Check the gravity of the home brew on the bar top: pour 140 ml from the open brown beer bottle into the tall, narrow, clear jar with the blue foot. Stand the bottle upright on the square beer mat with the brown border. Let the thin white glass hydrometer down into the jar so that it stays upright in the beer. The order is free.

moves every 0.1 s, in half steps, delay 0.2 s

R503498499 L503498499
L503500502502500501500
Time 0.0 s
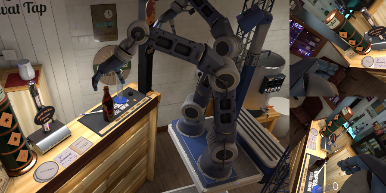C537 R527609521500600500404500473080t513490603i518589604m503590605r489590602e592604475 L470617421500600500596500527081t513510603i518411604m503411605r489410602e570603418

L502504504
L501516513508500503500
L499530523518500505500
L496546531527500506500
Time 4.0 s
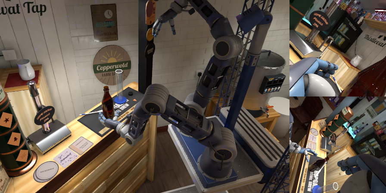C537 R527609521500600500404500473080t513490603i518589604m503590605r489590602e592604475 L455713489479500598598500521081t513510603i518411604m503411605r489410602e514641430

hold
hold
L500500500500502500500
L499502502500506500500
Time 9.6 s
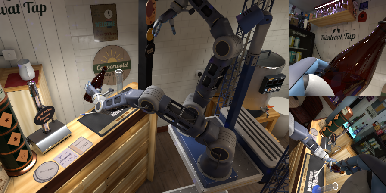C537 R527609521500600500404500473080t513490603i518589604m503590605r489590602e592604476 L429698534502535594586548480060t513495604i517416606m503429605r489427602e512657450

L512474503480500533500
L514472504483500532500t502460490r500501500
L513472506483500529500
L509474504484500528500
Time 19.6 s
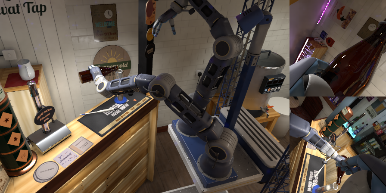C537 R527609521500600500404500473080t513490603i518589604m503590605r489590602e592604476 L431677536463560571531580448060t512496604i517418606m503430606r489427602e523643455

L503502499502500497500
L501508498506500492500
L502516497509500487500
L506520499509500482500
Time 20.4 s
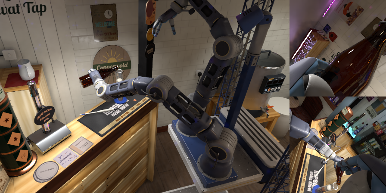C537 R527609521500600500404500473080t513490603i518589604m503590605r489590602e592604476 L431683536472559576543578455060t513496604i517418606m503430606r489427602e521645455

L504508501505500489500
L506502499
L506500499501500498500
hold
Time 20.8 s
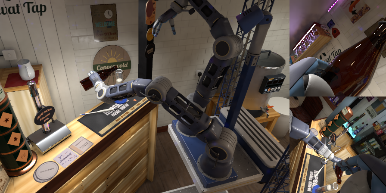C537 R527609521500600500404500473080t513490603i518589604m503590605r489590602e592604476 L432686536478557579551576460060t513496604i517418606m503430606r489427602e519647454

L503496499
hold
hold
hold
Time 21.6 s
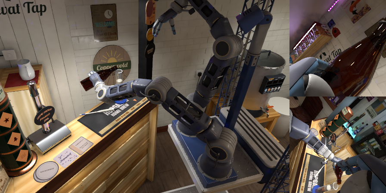C537 R527609521500600500404500473080t513490603i518589604m503590605r489590602e592604476 L432686536478557579551576460060t513496604i517418606m503430606r489427602e519647454

L498504496507500490500
L496508495508500484500
L493514496513500477500
L490516493516500472500
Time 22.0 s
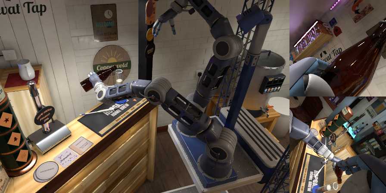C537 R527609521500600500404500473080t513490603i518589604m503590605r489590602e592604476 L432687536481555581555575462060t513496604i517418606m503430606r489427602e519647454

L488518489518500469500
L485518487518500469500
L480516487518500469500
L478518486518500469500
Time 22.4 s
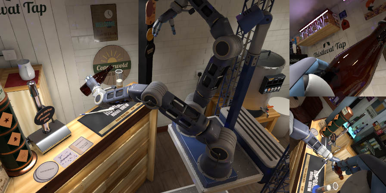C537 R527609521500600500404500473080t513490603i518589604m503590605r489590602e592604476 L429691535492548588570565471060t513496604i517418606m503430606r489427602e515652452

L481516478517498471500
L484516470516496472500
L487514451517492475500
L492516432519488479500e496486471
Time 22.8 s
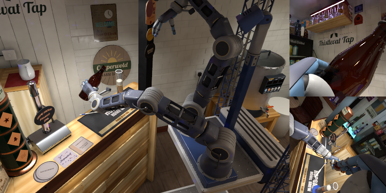C537 R527609521500600500404500473080t513490603i518589604m503590605r489590602e592604476 L425695531501536593583551479060t513496604i517418606m503430606r489427602e511658449

L496514413517484482500
L499518405516482484500
L498514400517480485500
L499516401517480485500
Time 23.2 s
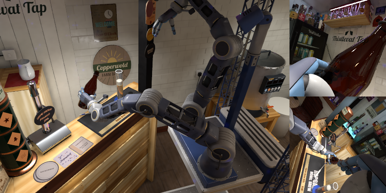C537 R527609521500600500404500473080t513490603i518589604m503590605r489590602e592604476 L422698516496524597592539494060t512496604i517418606m503430606r489427602e509656443

L498514402514480486500
L499514405514480486500
L499512405516480484500
L499512405516480484500
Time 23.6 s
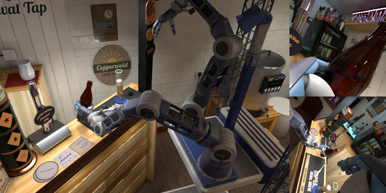C537 R527609521500600500404500473080t513490603i518589604m503590605r489590602e592604476 L421702495483513598595528512060t512496604i517418606m503430606r489427602e509651433

L499510408517478485500
L500508411517478485500
L498510414516480484500
L496512420514482486500
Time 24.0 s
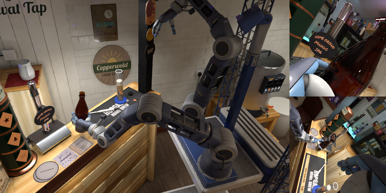C537 R527609521500600500404500473080t513490603i518589604m503590605r489590602e592604476 L420704474469504595594514530060t512496604i517418606m503430606r489427602e509648424

L498520438511486491500
L498528456507490493500
L502534475503494495500
L502534489
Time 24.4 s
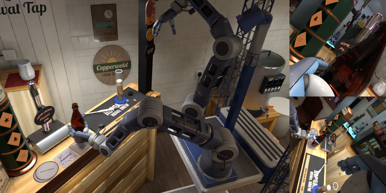C537 R527609521500600500404500473080t513490603i518589604m503590605r489590602e592604476 L419708459458498591591502542060t512496604i517418606m503430606r489427602e509647417

L503526499
L502516501
L502506501500500500500
hold
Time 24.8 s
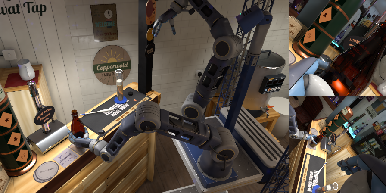C537 R527609521500600500404500473080t513490603i518589604m503590605r489590602e592604476 L418715457456498590590500544060t512496604i517418606m503430606r489427602e507652416

hold
L503500499t503468494i500515501m500509498
Lt501489500i500505501m500503500r500501500
Lt500501500i500499500m500499500r500499500
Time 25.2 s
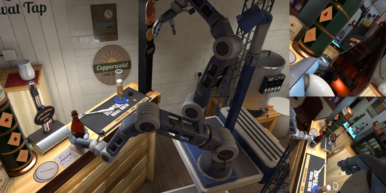C537 R527608521500600500404500473080t513490603i518589604m503590605r489590602e592604476 L418716457456498590590500544060t512496604i517418606m503430606r489427602e507653416

Lt499503500i500499500m500497500r500496500
Lt499504500m500495500r500495500
Lt500516498i500498499m500482499r500486500
Lt501516497i500496499
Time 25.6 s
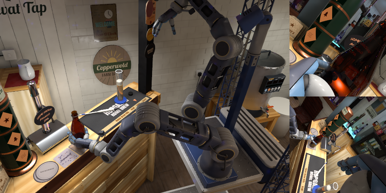C537 R527609521500600500404500473080t513490603i518589604m503590605r489590602e592604476 L418716457456498590590500544066t512499604i518415606m503427606r489425603e506653416

Lt501510497i500495498
Lt500501500i500494498r500496499
Lt500497501
Li500498499
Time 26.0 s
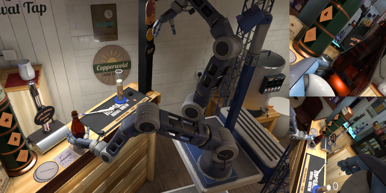C537 R527609521500600500404500473080t513490603i518589604m503590605r489590602e592604476 L418716457456498590590500544081t513514602i518413605m503410605r489412603e506653416

hold
hold
hold
hold
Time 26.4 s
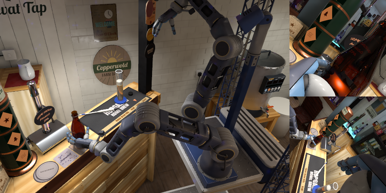C537 R527609521500600500404500473080t513490603i518589604m503590605r489590602e592604476 L418716457456498590590500544081t513511603i518411604m503410605r489410602e506653416

hold
hold
hold
hold
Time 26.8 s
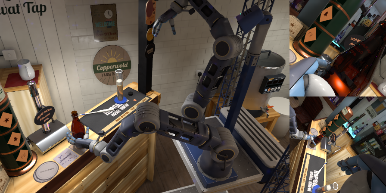C537 R527609521500600500404500473080t513490603i518589604m503590605r489590602e592604476 L418716457456498590590500544081t513511603i518411604m503410605r489410602e506653416

hold
hold
hold
hold
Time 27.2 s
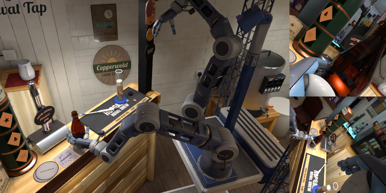C537 R527609521500600500404500473080t513490603i518589604m503590605r489590602e592604476 L418716457456498590590500544081t513511603i518411604m503410605r489410602e506653416

hold
hold
hold
hold
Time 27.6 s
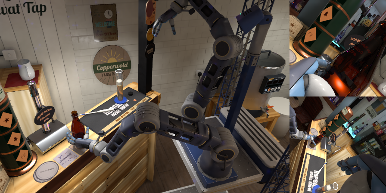C537 R527608521500600500404500473080t513490603i518589604m503590605r489590602e592604476 L418716457456498590590500544081t513511603i518411604m503410605r489410602e506653416

hold
hold
hold
hold
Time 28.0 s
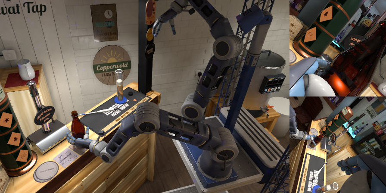C537 R527608521500600500404500473080t513490603i518589604m503590605r489590602e592604476 L418716457456498590590500544081t513511603i518411604m503410605r489410602e506653416

hold
hold
hold
hold
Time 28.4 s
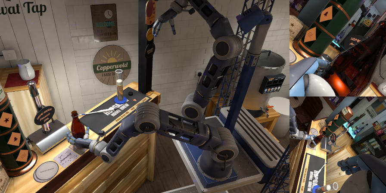C537 R527608521500600500404500473080t513490603i518589604m503590605r489590602e592604476 L418716457456498590590500544081t513511603i518411604m503410605r489410602e506653416

hold
hold
hold
hold
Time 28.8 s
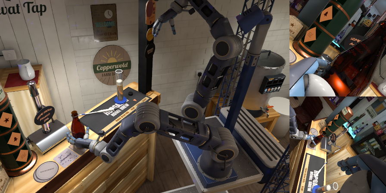C537 R527608521500600500404500473080t513490603i518589604m503590605r489590602e592604476 L418716457456498590590500544081t513511603i518411604m503410605r489410602e506653416

hold
hold
hold
hold
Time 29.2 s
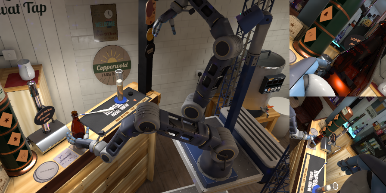C537 R527608521500600500404500473080t513490603i518589604m503590605r489590602e592604476 L418716457456498590590500544081t513511603i518411604m503410605r489410602e506653416

hold
hold
hold
hold
